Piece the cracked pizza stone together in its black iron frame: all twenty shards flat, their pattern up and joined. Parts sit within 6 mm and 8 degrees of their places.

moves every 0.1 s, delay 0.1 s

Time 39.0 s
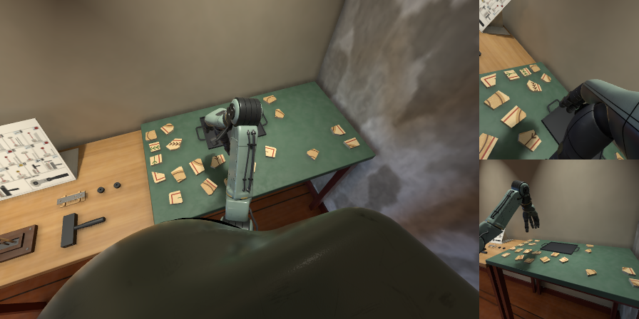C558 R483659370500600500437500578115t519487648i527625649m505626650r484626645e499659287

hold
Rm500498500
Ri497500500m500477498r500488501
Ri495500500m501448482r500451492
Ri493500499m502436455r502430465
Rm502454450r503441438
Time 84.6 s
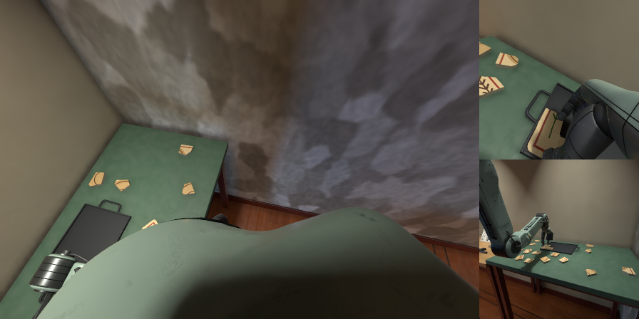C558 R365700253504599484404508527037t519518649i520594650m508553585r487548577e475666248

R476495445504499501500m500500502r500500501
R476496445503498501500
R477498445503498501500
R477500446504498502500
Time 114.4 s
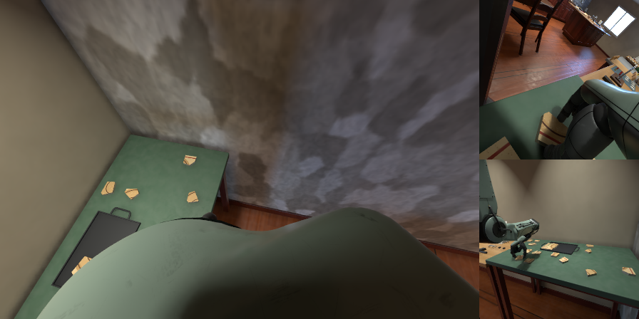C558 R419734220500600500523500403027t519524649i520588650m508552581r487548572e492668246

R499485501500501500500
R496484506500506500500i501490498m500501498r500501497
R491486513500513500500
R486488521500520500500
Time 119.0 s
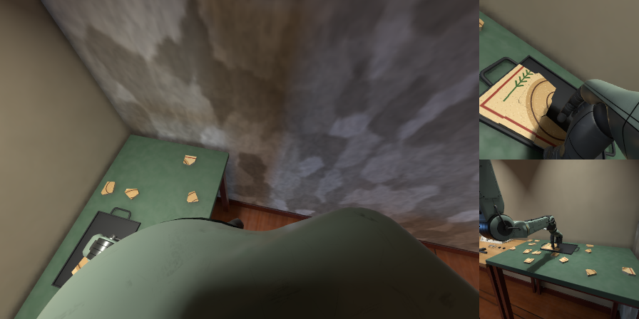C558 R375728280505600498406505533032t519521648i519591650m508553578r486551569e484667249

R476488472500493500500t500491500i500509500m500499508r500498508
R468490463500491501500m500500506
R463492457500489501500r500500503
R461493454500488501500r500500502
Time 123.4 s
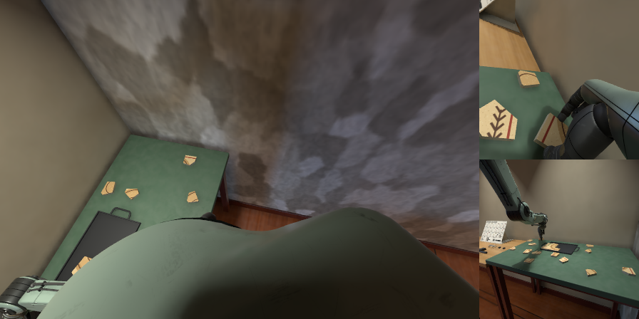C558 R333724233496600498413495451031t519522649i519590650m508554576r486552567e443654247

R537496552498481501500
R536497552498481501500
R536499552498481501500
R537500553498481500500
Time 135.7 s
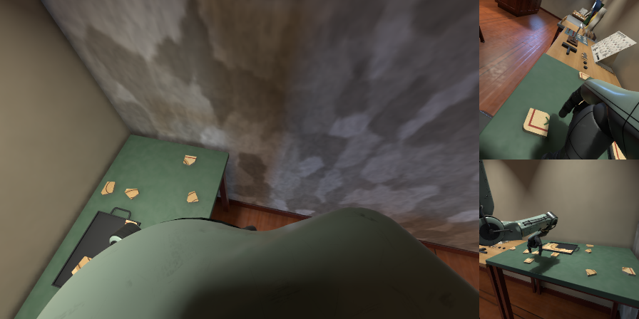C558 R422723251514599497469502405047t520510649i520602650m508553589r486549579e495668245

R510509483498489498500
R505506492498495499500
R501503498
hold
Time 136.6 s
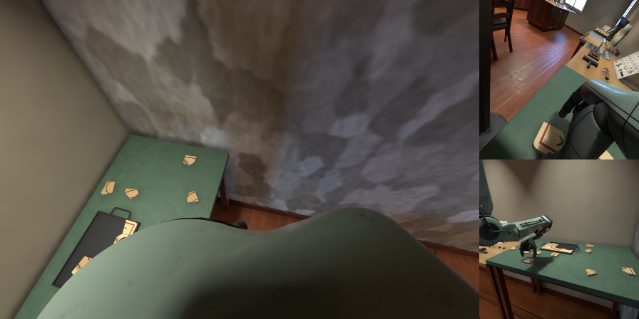C558 R427727243517599497487500401047t520510649i520602650m508553589r486549579e496668245

R500518500t500511500i500490500
R500510500t500511500i500489500
R500505500t500510500i500490500
Rt500501500i500498500
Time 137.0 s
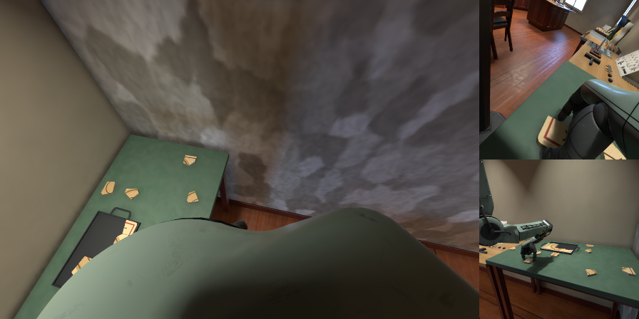C558 R427734243517598497487499401032t520521649i519591650m508553589r486549579e496668245

Rt500504499i501495499m500500497r500500497
Rt500507499i501492499m500500496
Rr500500496
Rt500510499i501490499m500500496r500500497
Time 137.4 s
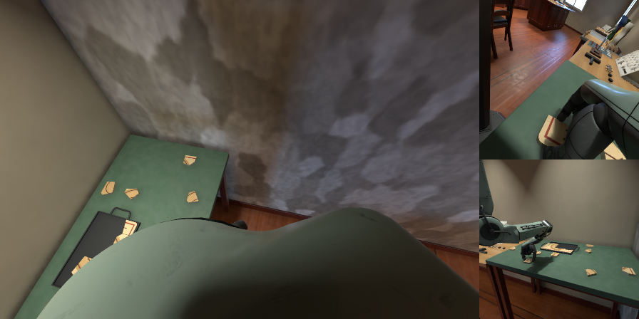C558 R427734243517599497487500401030t520522649i520590650m508553586r486549577e496668245

Rt500511499i501489499m500500496r500500497
Rm500500496r500501497
R500499500m500500496r500501497
R500492500
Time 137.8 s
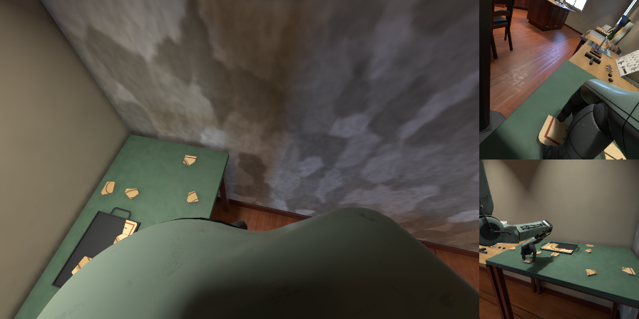C558 R427734243517599497487500401030t520522649i519589650m508553582r486549573e496668245

R499485500500501500500m500500497r500501497
R493483502500507500500t501511498m500501497r500501497
R487485503500514499500
R479485505500520499500m500501498r500501498
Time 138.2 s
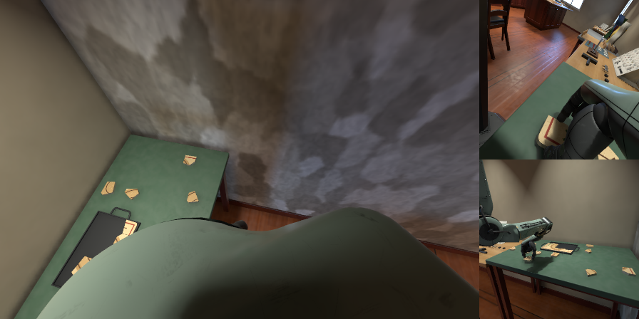C558 R426729243517599497482500402030t519522649i519589650m508553578r486550569e496668245

R473485507500526500500
R470486507500530501500
R469487507500532501500
R468486507500533501500
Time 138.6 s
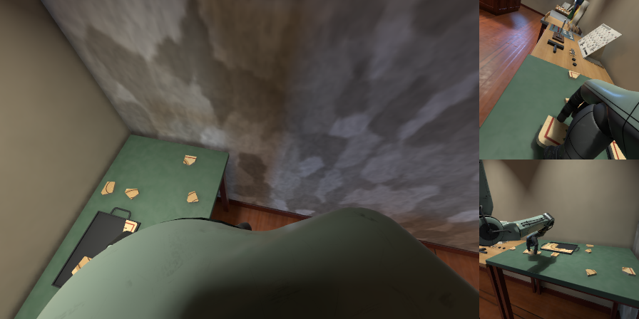C558 R415723246515598491447500415030t519522649i519589650m508554576r486551568e497668245

R468487507500533501500
R467488507500533501500
R467489507501533501500
R469489506501532501500
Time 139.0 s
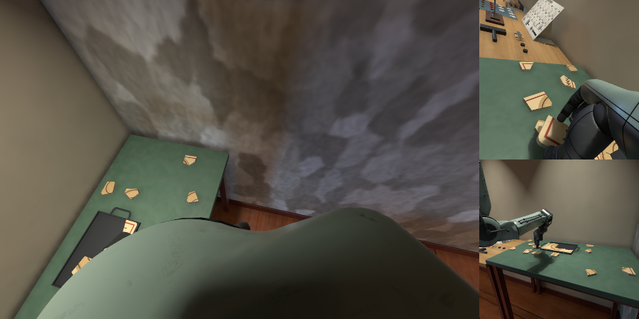C558 R399717249509598484412500452030t519522649i519589650m508554576r486551568e498668244

R471490506500531501500
R472490506500530501500
R473491505501528501500
R474492505501527501500
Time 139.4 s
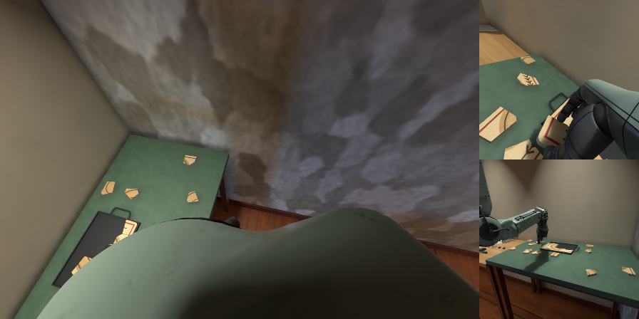C558 R385712251501598482400501498030t519522649i519589650m508554576r486551568e497668245

R474493505501527501500
R474493504501526500500
R474493504501527500500
R473493505501528501500
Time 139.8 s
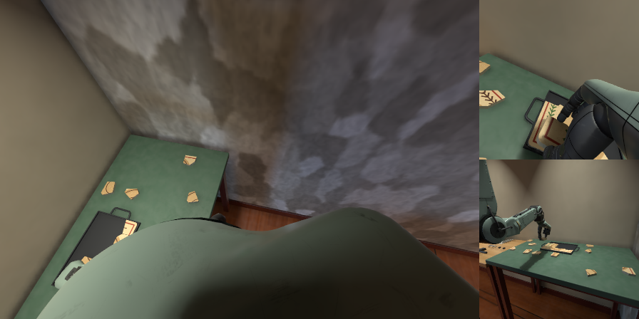C558 R373709254494598483408501539030t519522649i519589650m508554576r486551568e491668246

R472493505501528500500
R470492505501530500500
R468493505501532500500
R467494505500532500500
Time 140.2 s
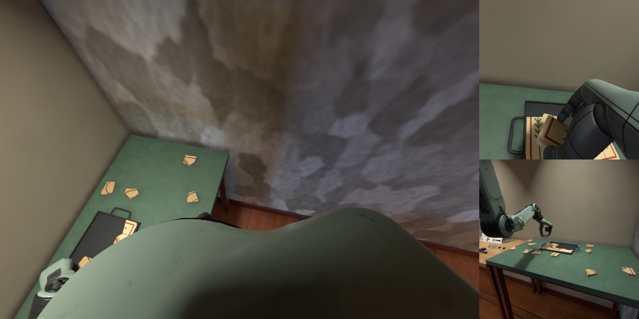C558 R360706256487598488434500575030t519522649i519589650m508554576r486551568e476666245

R467494505500532500500
R470495505500530499500
R472495505500528499500
R475496504501525500500
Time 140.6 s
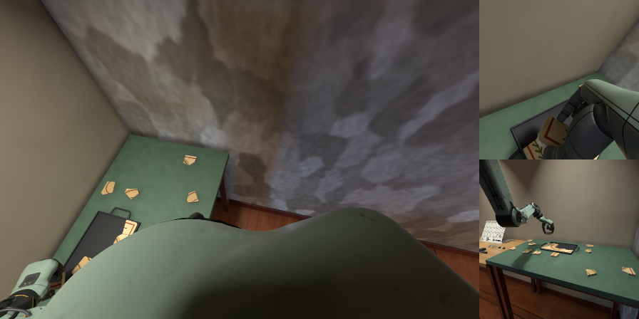C558 R346704259483598495477501597030t519522649i519589650m508554576r486551568e452658241

R478497503501522500500
R481499503500519500500
R484501503500516500500
R489502502500511500500
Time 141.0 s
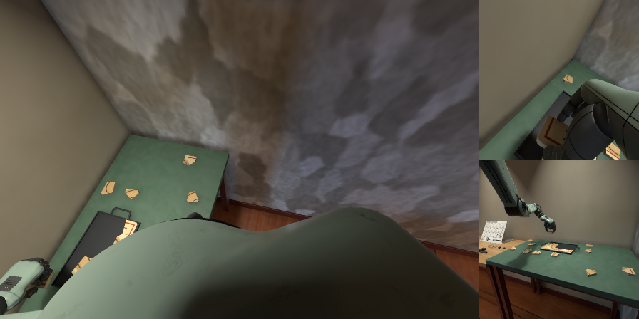C558 R336703261482598502512500599030t519522649i519589650m508554576r486551568e432646238

R495501501500505500500
hold
R501500500
hold
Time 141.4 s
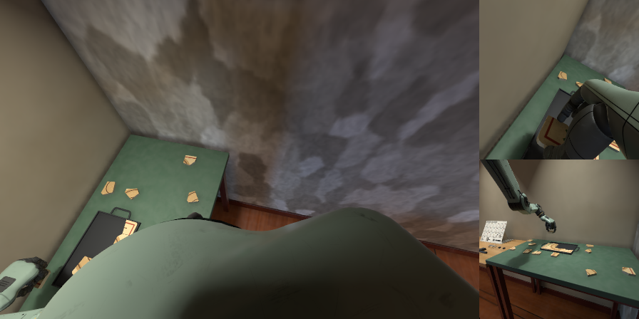C558 R333704261483598504523500597030t519522649i519589650m508554576r486551568e425640238

hold
hold
R500503500e499503500
R500509500e499510500
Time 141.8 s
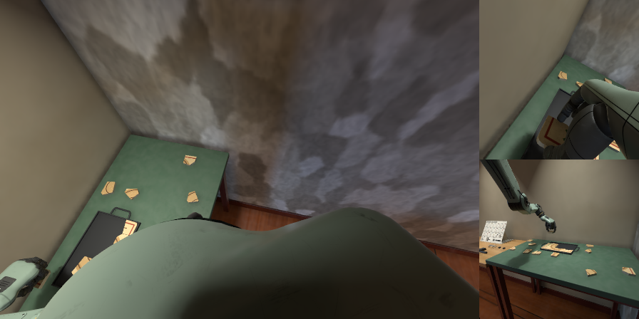C558 R333704261483598504523500597030t519522649i519589650m508554576r486551568e425640238

R501517500e499517500
R500523500e499519500
R500524500e499519500
R500520500e499519500
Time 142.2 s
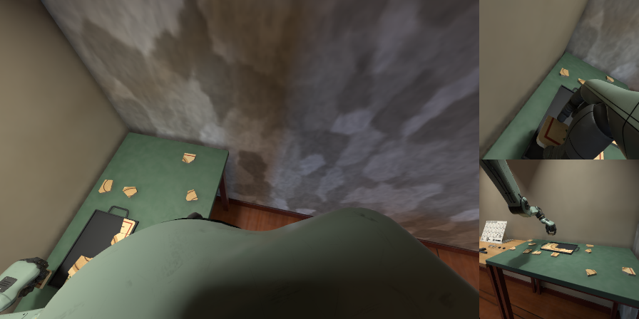C558 R333705261483598504523500597030t519522649i519589650m508554576r486551568e424640238

R500518500e499519500
R500519500e499519500
R500518500e500519500
R500517500e500519500
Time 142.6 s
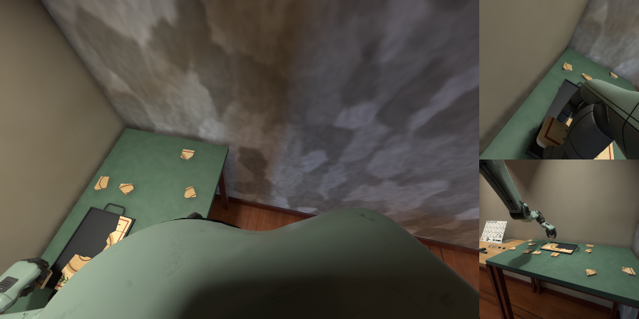C558 R333706261483598504523500597030t519522649i519589650m508554576r486551568e424639238

R500516500e500519500
R501511500e501520500
R501504500e500512500
hold
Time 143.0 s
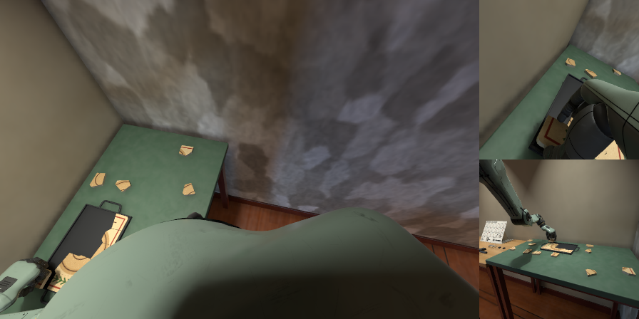C558 R333704261483598504523500597030t519522649i519589650m508554576r486551568e425640238

hold
hold
hold
R500504501
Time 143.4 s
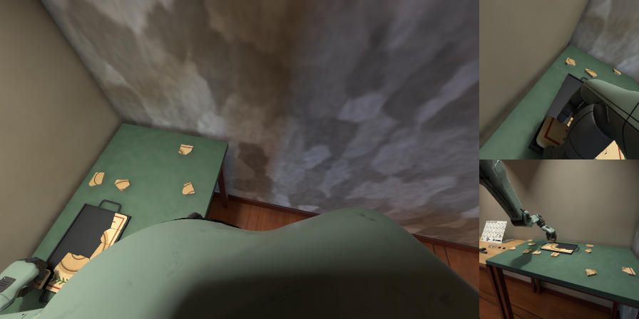C558 R333703261483598504523500597030t519522649i519589650m508554576r486551568e425640238

R500507501
R500507500
R500506500
R501504500
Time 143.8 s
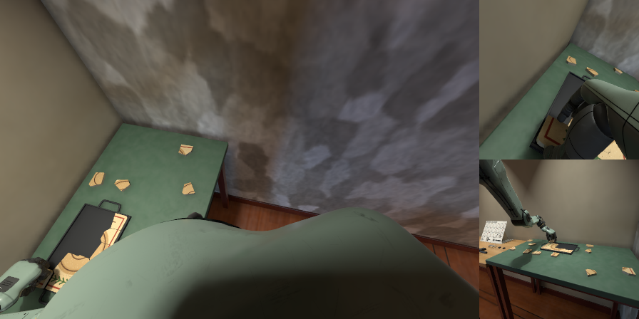C558 R333706261483598504523500597030t519522649i519589650m508554576r486551568e424639238

R502501501
R503500502
R503500502
R502502502498500500500
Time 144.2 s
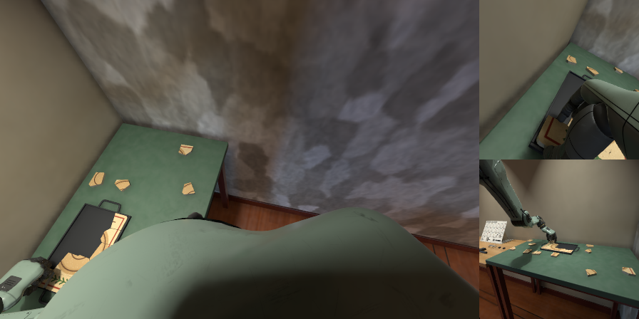C558 R333707262483598504523500597030t519522649i519589650m508554576r486551568e425640238

R501505501497500500500
R500505500497500501500
R500503499
R501500498499500500500
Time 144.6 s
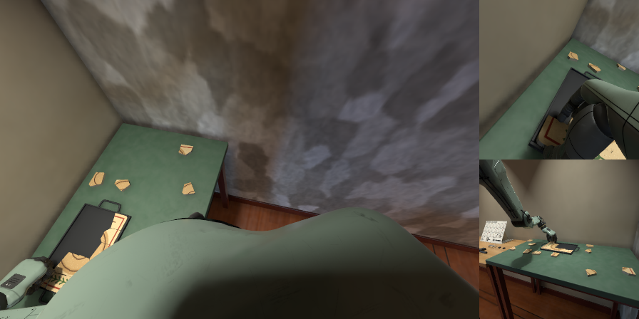C558 R334709262482598500523504597030t520522649i519589650m508554576r486551568e426641239

hold
R500500500
hold
Rt500507499i501492498
Rt500503500i500497500
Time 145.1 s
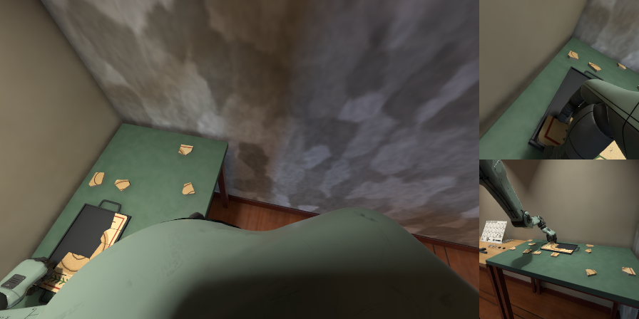C558 R334709262482598500523504597030t520522649i519590650m508554576r486551568e426641239

R500499500t500499500i500501500
R500497500
R500496500t500499500i500501500
R500492500i500501500
